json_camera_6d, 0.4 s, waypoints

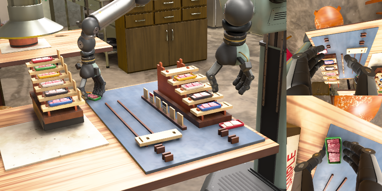R -228 -5 1707, 5 94 35, 66 -29 69, 47, tips 0 -33 145, 23 32 146, 0 31 146, -23 32 147. L 245 -27 1119, 0 82 58, -98 10 -14, 52, tips 0 36 145, 23 -34 146, 0 -34 147, -23 -34 146. Base. Camera 616, -5 -93 -35
{"right": {"position": [-0.228, -0.005, 1.707], "rotation": [-0.748, -0.196, 0.634, 0.662, -0.292, 0.691], "gripper": 0.047, "thumb": [0.000, -0.033, 0.145], "index": [0.023, 0.032, 0.146], "middle": [0.000, 0.031, 0.146], "ring": [-0.023, 0.032, 0.147]}, "left": {"position": [0.245, -0.027, 1.119], "rotation": [0.177, 0.568, -0.804, -0.984, 0.105, -0.143], "gripper": 0.052, "thumb": [0.000, 0.036, 0.145], "index": [0.023, -0.034, 0.146], "middle": [0.000, -0.034, 0.147], "ring": [-0.023, -0.034, 0.146]}, "base": [0.000, 0.000, 0.000]}

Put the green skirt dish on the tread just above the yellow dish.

{"right": {"position": [-0.228, -0.004, 1.707], "rotation": [-0.748, -0.197, 0.634, 0.662, -0.292, 0.691], "gripper": 0.041, "thumb": [0.000, -0.029, 0.145], "index": [0.023, 0.028, 0.146], "middle": [0.000, 0.027, 0.146], "ring": [-0.023, 0.028, 0.147]}, "left": {"position": [0.245, -0.027, 1.119], "rotation": [0.172, 0.570, -0.804, -0.985, 0.099, -0.141], "gripper": 0.052, "thumb": [0.000, 0.036, 0.145], "index": [0.023, -0.034, 0.147], "middle": [0.000, -0.034, 0.147], "ring": [-0.023, -0.034, 0.146]}, "base": [-0.001, 0.000, 0.000]}
